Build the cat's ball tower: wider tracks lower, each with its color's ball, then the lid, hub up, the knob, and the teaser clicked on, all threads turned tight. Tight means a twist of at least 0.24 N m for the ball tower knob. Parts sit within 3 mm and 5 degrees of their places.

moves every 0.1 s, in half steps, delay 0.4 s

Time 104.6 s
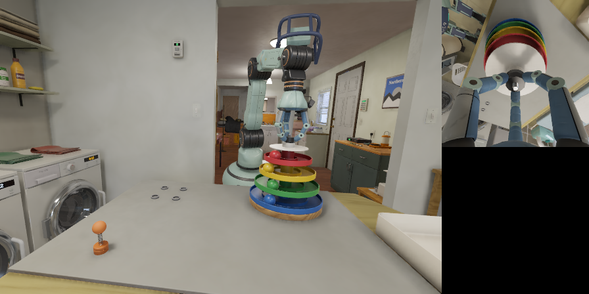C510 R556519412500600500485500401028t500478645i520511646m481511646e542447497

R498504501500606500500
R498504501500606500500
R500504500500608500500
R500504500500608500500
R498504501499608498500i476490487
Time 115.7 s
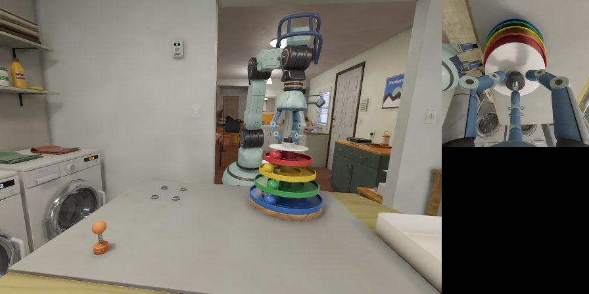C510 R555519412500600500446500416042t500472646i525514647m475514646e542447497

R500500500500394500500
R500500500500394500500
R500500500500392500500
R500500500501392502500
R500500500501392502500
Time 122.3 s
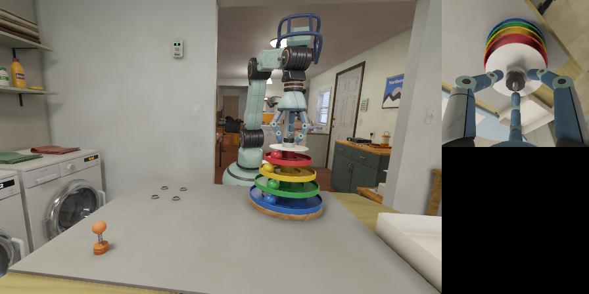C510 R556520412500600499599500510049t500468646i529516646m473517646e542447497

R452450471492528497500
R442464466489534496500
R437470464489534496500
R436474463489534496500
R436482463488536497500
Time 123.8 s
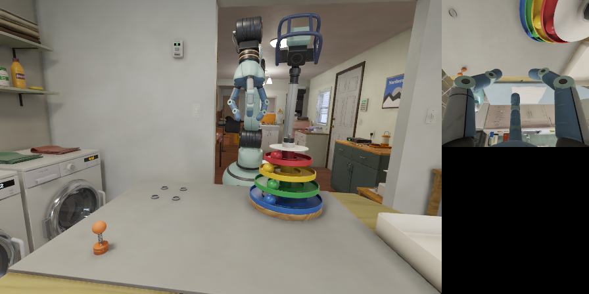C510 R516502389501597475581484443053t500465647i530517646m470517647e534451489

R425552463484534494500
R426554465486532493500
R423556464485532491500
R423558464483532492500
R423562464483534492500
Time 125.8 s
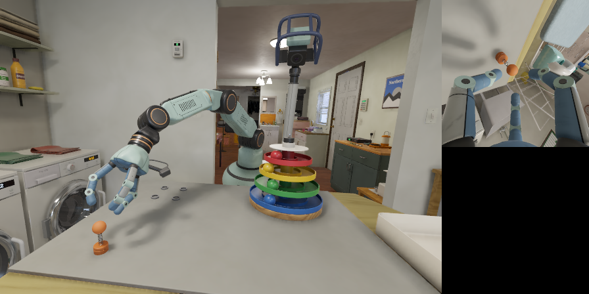C510 R435554351479574436477432430053t500465647i530517646m470517647e498489460

hold
R499512492500498500500t500504500i497499500m503498500
R495524483t500505500i496498500m505497500
R493532479t500505500i496498500
R496536480t500505500i496498500m505497500
R496528486t500505500i496498500m505497500
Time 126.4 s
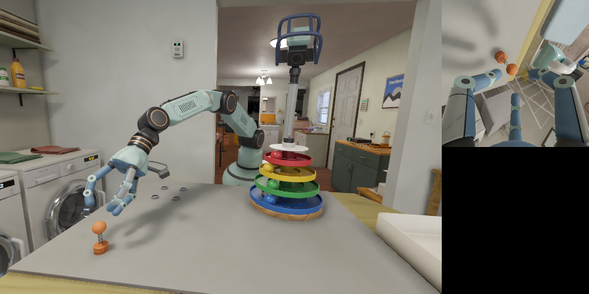C510 R434554351478573435477432431053t500465647i530517646m470517647e498489460

R496520491500500500500t500505500i496498500m505497500
Rt500505500i496498500m505497500
Rt500505500i496498500m505497500
Rt500505500i496498500m505497500
R500500500t500505500i496497500m505497500
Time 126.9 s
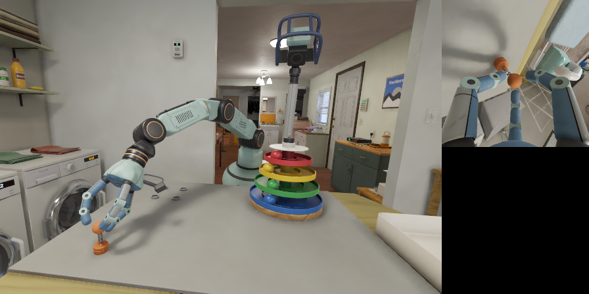C510 R433562346478573435477432431038t500474647i524514646m477513647e496498456

Rt500505500i496497500m505497500
Rt500500499i498499500m501499499
Rt500504498i496498498m506496497
Rt500507497i492495496m510494495
Rt500510496i489494494m512493493
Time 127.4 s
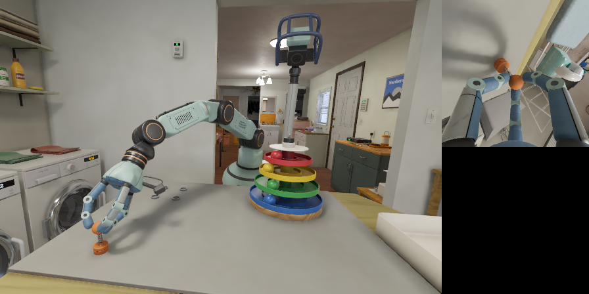C510 R433563346478573435477432431025t500480647i519511647m483510647e495500456

Rm512493494
hold
hold
R500484500
R505466502
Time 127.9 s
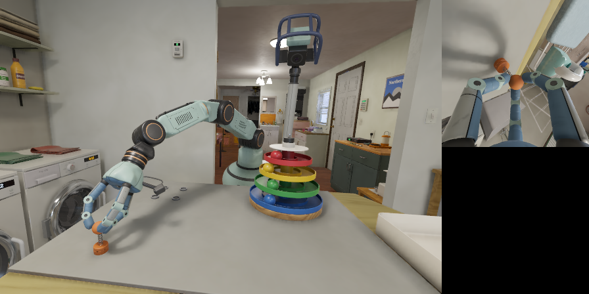C510 R433563346478573435477432431022t500481647i518511646m485509647e495500456

R524446511500498500500
R549434522500494500500
R568436531500492500500
R582444538502492499500
R587450541502492499500
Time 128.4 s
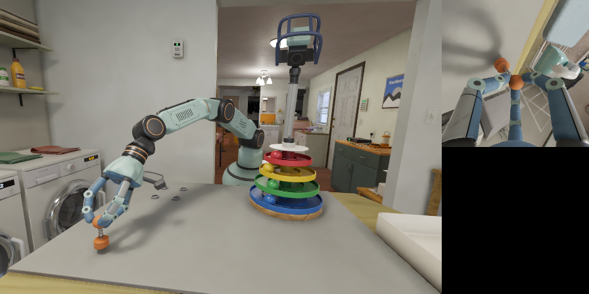C510 R434558346478573435477432431022t500481647i518511646m485509647e496498456

R587450541502492499500
R585450539502490499500
R583450540499490498500
R581448541499490498500
R581446541502490499500
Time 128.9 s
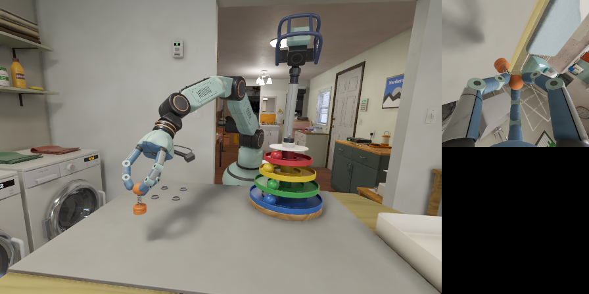C510 R454542356483573434482432429022t500481647i518511646m485509647e508474466

R581446541502490499500
R581446541502490499500
R582446543502488499500
R583446545502488499500
R583450545502488499500
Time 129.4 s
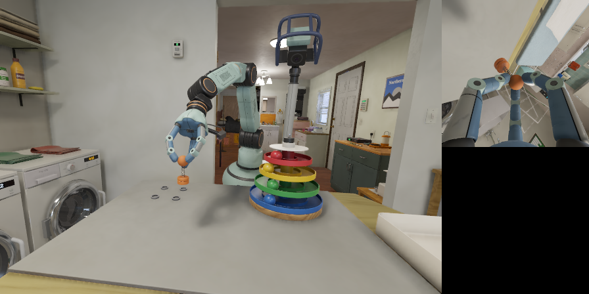C510 R478528367489573432488431428022t500481647i518511646m485509647e522457480

R583450545502486499500
R583452547500486500500
R584454548499486498500
R582458549501484497500
R585462550502482499500
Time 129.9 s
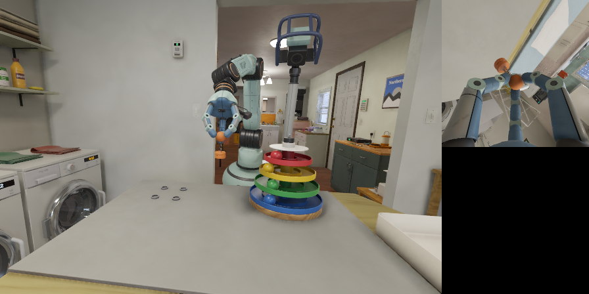C510 R500514379496573432496432427022t500481647i518511646m485509647e533447498

R588466551502482499500
R589470553502482499500
R587476554500480500500
R587482556500480500500
R587488556502480499500
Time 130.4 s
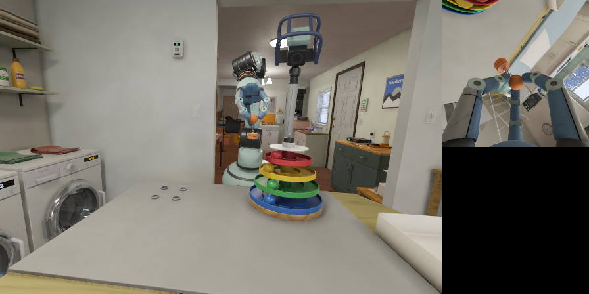C510 R524503393506573432507432427022t500481647i518511646m485509647e541442516

R579494551501480497500
R560496537501484497500
R539498524500490500500
R520500511500494500500
hold
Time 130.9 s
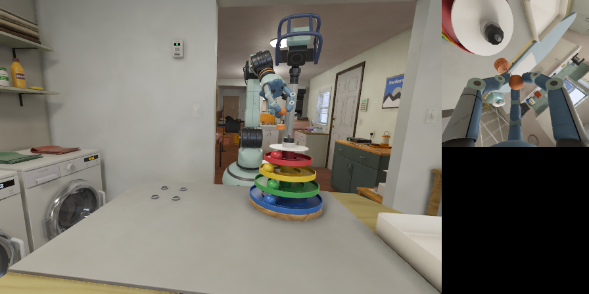C510 R548497408517573434519432429022t500481647i518511646m485509647e541441534

hold
R500500500
hold
hold
hold
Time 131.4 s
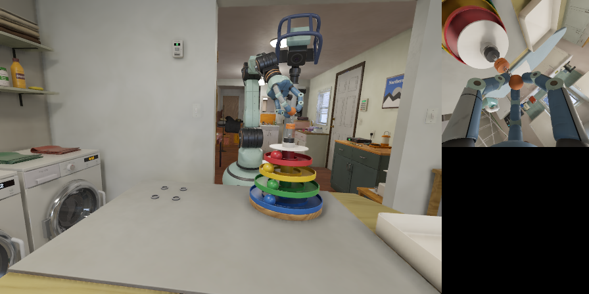C510 R555497413522573435524432431022t500481647i518511646m485509647e539442540

hold
R499504498
R499508498502500499500
R497510499
R497510499
R498510501
R500510500
R500510500
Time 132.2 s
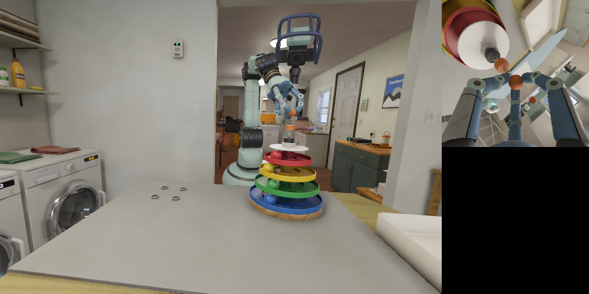C510 R555498413523573436524432431022t500481647i518511646m485509647e539442539

R500510500502500499500
R500510500
R500510500
R500510500
R500508500
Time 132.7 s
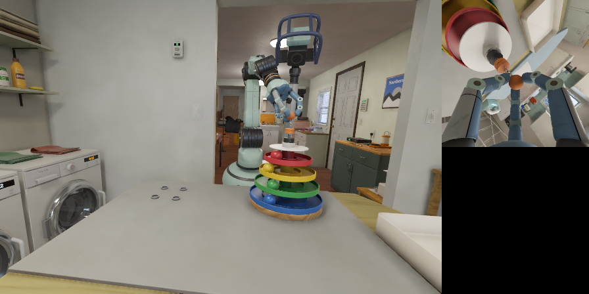C510 R555501413523573436524432430022t500481647i518511646m485509647e539441538

hold
R500502500i490494496m510493495
hold
hold
R500500500t500505498i495497498m505496497
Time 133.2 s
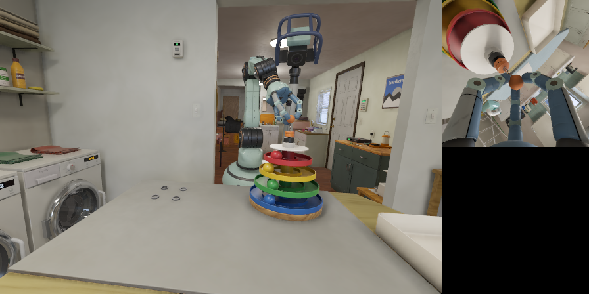C510 R555503413523574436523432430022t500481647i518511646m485509647e539441538

Rt500499500i499500500m501500500
Rt500498500i502501500m498501500
Rt500496500i504502500m497502500
Rt500490500i509505500m490506500
Rm490506500
R500498500i504502500m493504500
R500500500503500501500
R502502499508500503500i499499500
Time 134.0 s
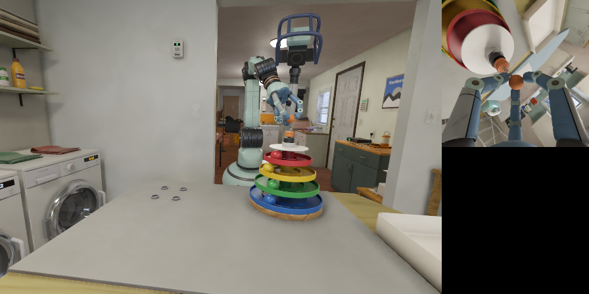C510 R555504413523574436523433430029t500478647i521512646m482510647e539441538

R501504497518500505500
R502508495528500510500
R502510495533500512500
R502510495534500513500
R502510495534500513500
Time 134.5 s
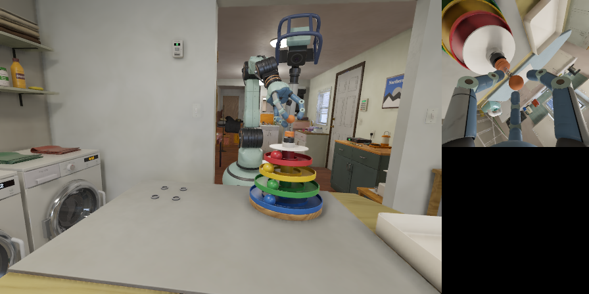C510 R555504413522577440524436427045t500470647i527515647m474515647e539441537

R503512497536500513500
R502512495536498513500
R504512494536498513500
R504514494532500512500
R503518497529500511500
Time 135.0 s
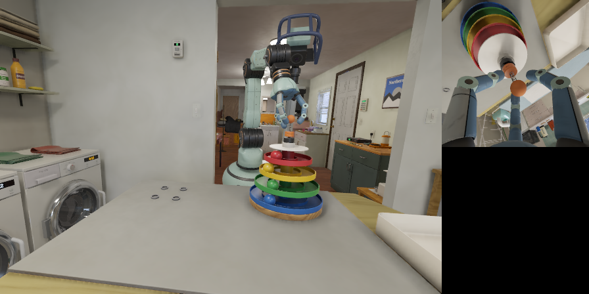C510 R555507413512594467530465411044t500470647i526515647m474515647e539441521

R501522497523500508500
R502526499512500503500
R500524500
hold
hold
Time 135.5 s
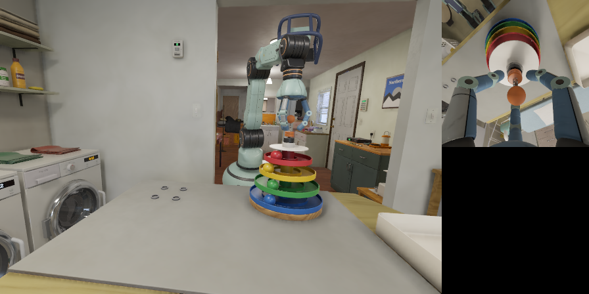C510 R556511412501600497533497406044t500470647i526515647m474515647e542445501

R500500500
hold
Rt500505500i496498500m505497500
hold
Rt500505500i496498500m505497500
Rt500505500i496498500m505497500
Rt500505500i496498500m505497500
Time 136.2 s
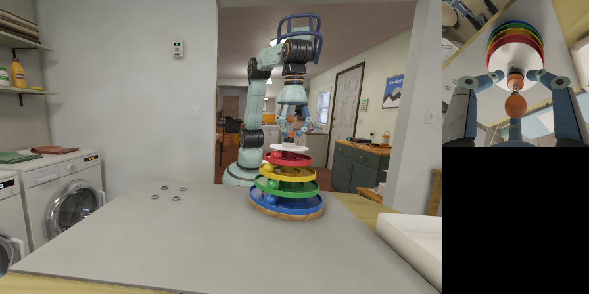C510 R556515412500600500533500406044t500470647i526515647m474515647e542447497

Rt500505500i496498500m505497500
Rt500505500i496497500m503498500
Rt500501500i496497500m501499499
Rt500505498i495497498m507496497
Rt500510495i489494494m514492493
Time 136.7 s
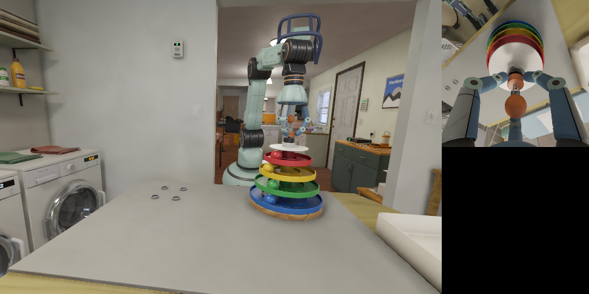C510 R556515412500600500533500406030t500478647i521512647m481511647e542447497

Rt500512495i487492493m516491492
Rt500511495i487493493
Rm515491492
hold
Ri488493494
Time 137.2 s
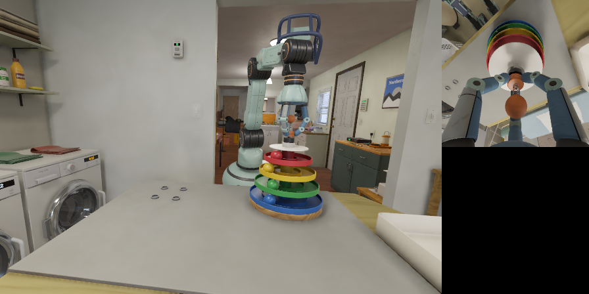C510 R556515412500600500533500406024t500481646i518510646m482510647e542447497

R500502500
hold
hold
hold
hold
R500502500t500512494i485491492m518489490
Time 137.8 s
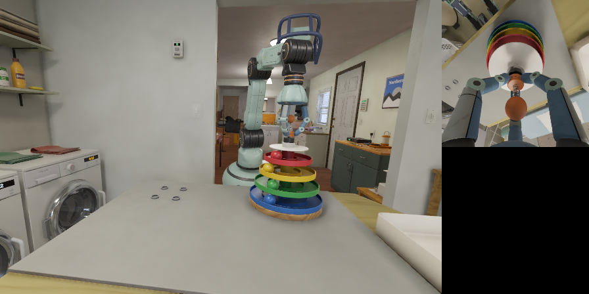C510 R556515412500600500533500406023t500481646i517510646m483510647e542447497

R500506500t500519490i477487486m525485484
R500510500t500520490i476486485m527484483
R500514500t500521489i475485483m528483481
R500518500t500523487i472484481m530481479
R500524500t500526484i469482477m532480475
R500528500t500527484i468481476m534480474
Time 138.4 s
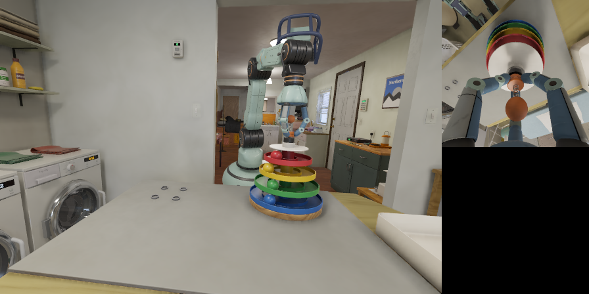C510 R556515412500600500533500406022t500482646i517510646m483510646e542447497

R500530500i469481476
R502530499
R502532499
hold
hold
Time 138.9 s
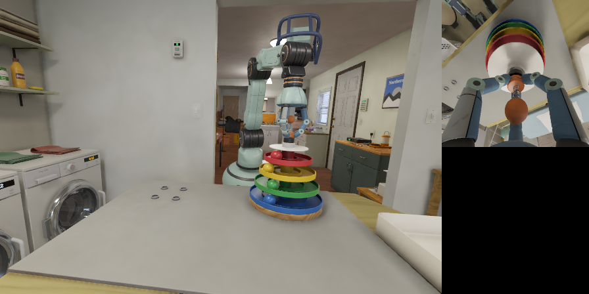C510 R555516412500600499533499406020t500483645i516511645m485511645e542447498

R502522499
R502512499
R502504499
R500498500
R500496500
Rt500524486i471482479m531480477
R501496502t500519490i477486485m524484484
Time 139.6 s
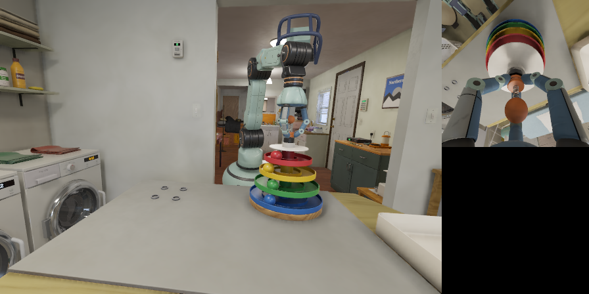C510 R555516412500600499533499406021t500483645i516510645m485511645e542447498

hold
hold
R500498500t500516492i481489489m521487488
Rt500506497i492496496m508495496
Rt500499500i500501500m499500500
R500500500t500497500i502502500m498502500
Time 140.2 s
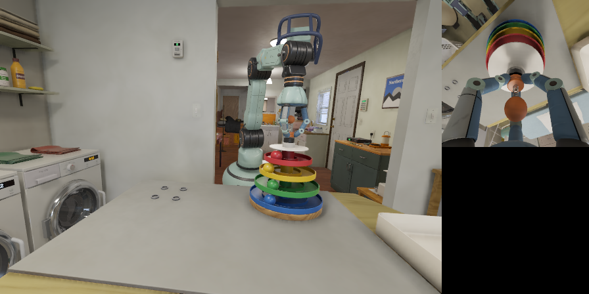C510 R556516412500600500533500406021t500482646i516510645m484511646e542447498

Rt500496500i504502500m497502500
Rt500484500i514508500m486508500
Rt500473500i524513500m475513500
R500496500t500477500i520511501m479511500
R500484500t500487500
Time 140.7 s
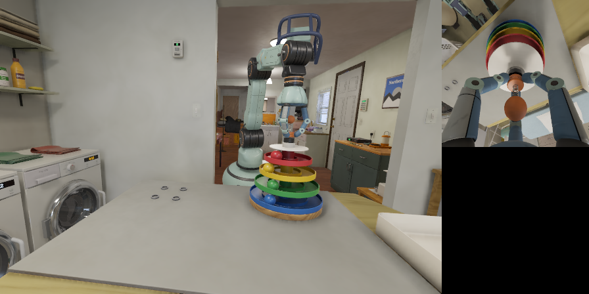C510 R556516412500600500533500406027t500479646i519511646m482512646e542447497

R500464500i504502500m496502500
R500440500
R499422503
R500412509
R499418522
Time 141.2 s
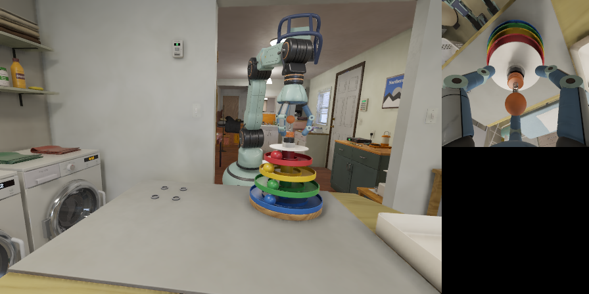C510 R556513412500600500533500406079t500452646i541524647m459524646e542447497

R494434546
R492454558
R495472548
R497486528
R500494509
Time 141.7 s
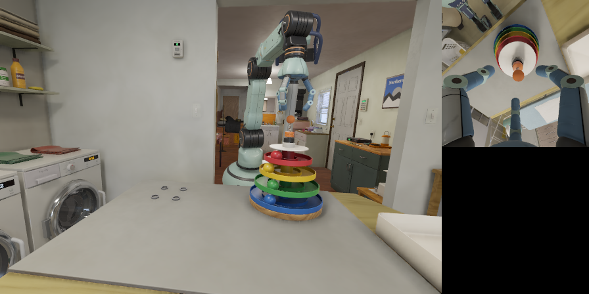C510 R555492416500600500533500406080t500452646i541524646m459524647e542446499

hold
hold
hold
hold
hold
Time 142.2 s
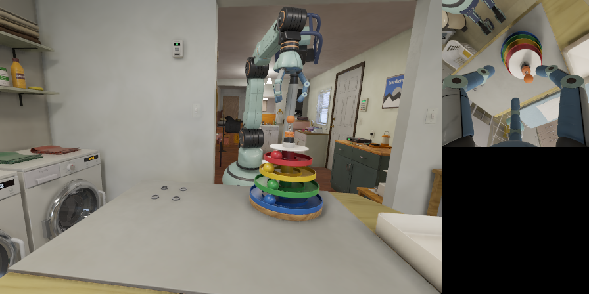C510 R554487425500600500533500406080t500452646i541524646m459524647e541444508

hold
hold
hold
hold
hold
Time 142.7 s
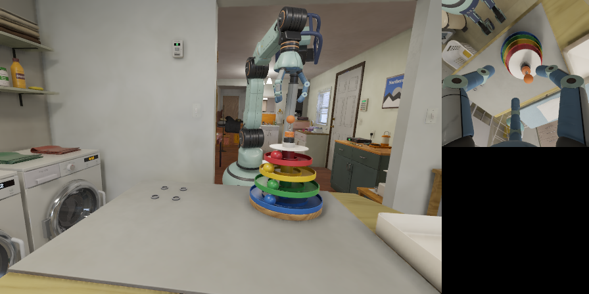C510 R554487425500600500533500406080t500452646i541524646m459524647e541444508

hold
hold
hold
hold
hold
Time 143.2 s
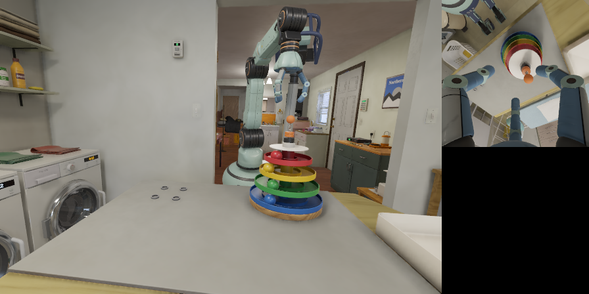C510 R554487425500600500533500406080t500452646i541524646m459524647e541444508

done
